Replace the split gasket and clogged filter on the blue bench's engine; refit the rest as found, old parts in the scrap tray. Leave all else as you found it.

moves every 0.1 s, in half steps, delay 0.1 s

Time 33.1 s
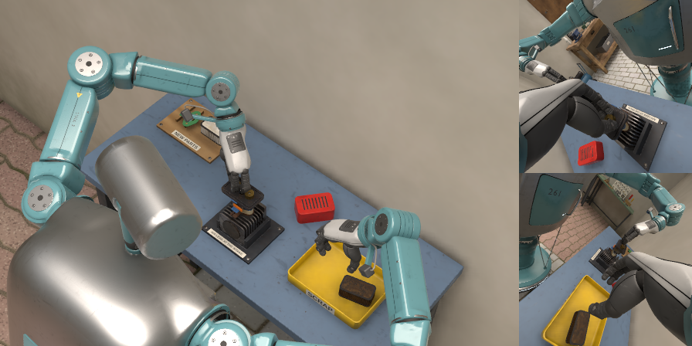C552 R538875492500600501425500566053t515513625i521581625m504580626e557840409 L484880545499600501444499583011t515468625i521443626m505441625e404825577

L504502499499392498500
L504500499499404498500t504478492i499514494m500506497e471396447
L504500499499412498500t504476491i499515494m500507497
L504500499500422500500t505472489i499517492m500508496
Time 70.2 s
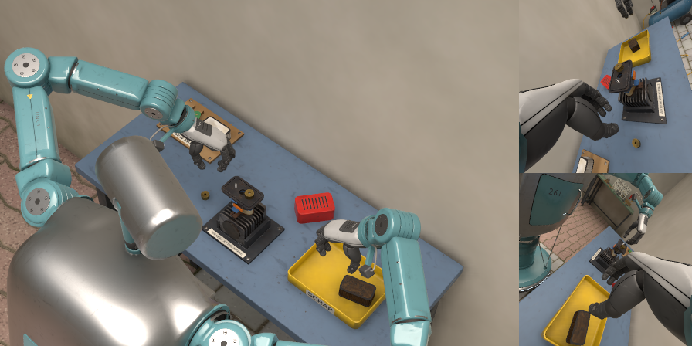C552 R538876492500600501425500566053t515513625i521581625m504580626e557841409 L474878557500600500400500503026t515474625i521433625m504433626e379825576

L572436427
L578464423e596446481
L569492431e589458478
L548514453
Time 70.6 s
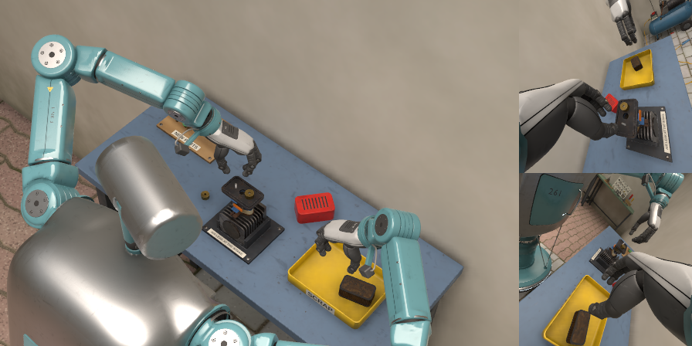C552 R538876492500600501425500566053t515513625i521581625m504580626e557841409 L489869542500600500400500503026t515474625i521433625m504433626e398813572

L526520475
L509514489
hold
hold
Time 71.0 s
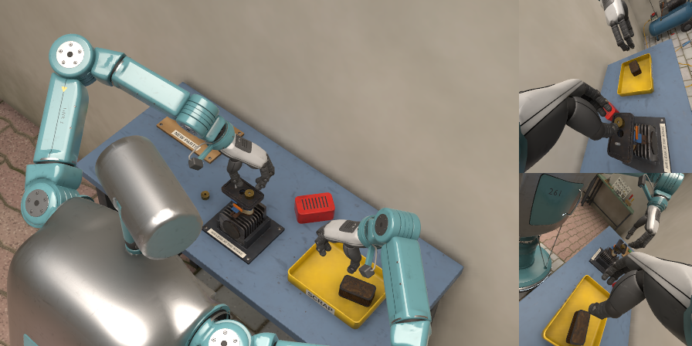C552 R538876492500600501425500566053t515513625i521581625m504580626e557841409 L492872538500600500400500503026t515474625i521433625m504433626e403813572

L499500503
L499500503500516500500
L500502500500552500500e500564532
L499504498498580501500e514610546
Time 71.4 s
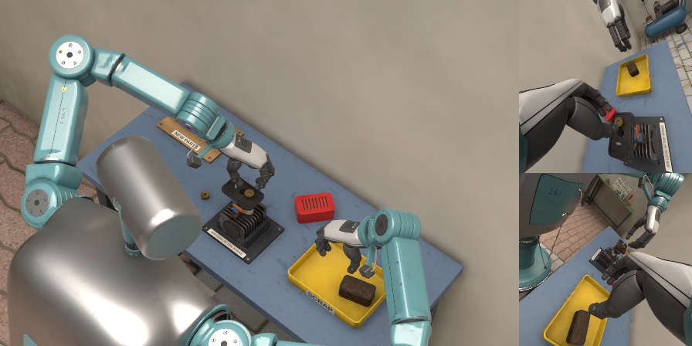C552 R538876492500600501425500566053t515513625i521581625m504580626e557841409 L492872538500600501401500512026t515474625i521433625m504433626e403814572

L497508502498594501500e531614535
L497508502500602500500e546584515
L499510498502606499500e564554498
L500512500502608499500e576542487
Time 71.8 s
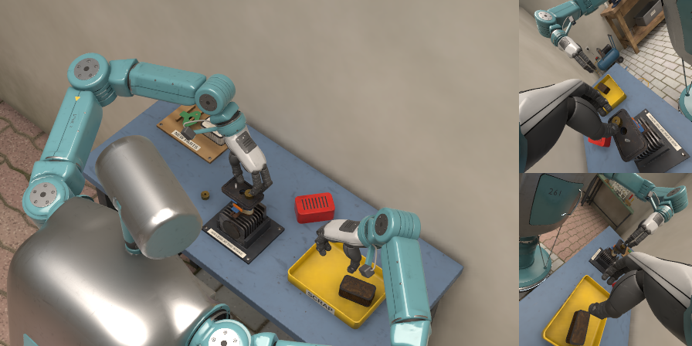C552 R538876492500600501425500566053t515513625i521581625m504580626e557841409 L492873539499600500432500573026t515474625i521433625m504433626e409835579

L501514502500610500500e585532476
L500512500500610500500e592516464
L500512500502610499500e591500455
L501510502502610499500e589494447
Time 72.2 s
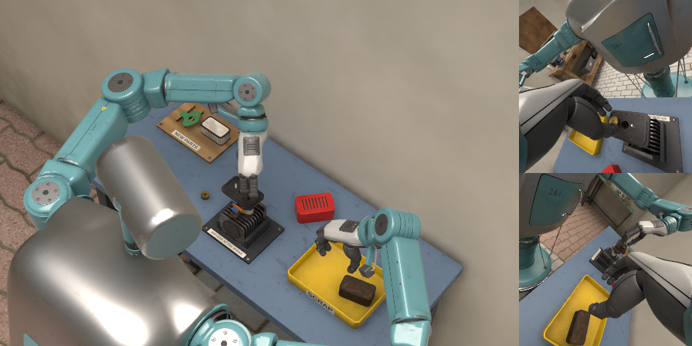C552 R538876492500600501425500566053t515513625i521581625m504580626e557841409 L492876539500600499505501600026t515474625i521433625m504433626e426842574

L501508502503608501500e583478441
L501506502503608501500e568452437
L501506502504610499500e554420430
L502506503504610499500t500497500i500502500m500503500e544406422
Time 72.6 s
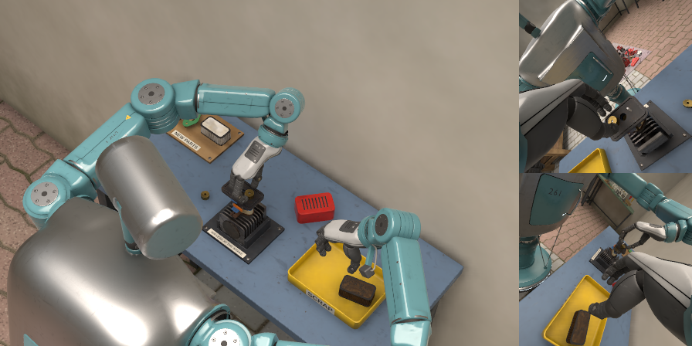C552 R538876492500600501425500566053t515513625i521581625m504580626e557841409 L492878539500600499581501558026t515474625i521433625m504433626e446833559

L502510503502608499500t500495500i500505500m500506500e532426430
L502514503500604500500t500495500e517458454
L501510502500570500500t500495500i500505500m500506500e509480477
Lt500500499i500505500m500506500e503494493
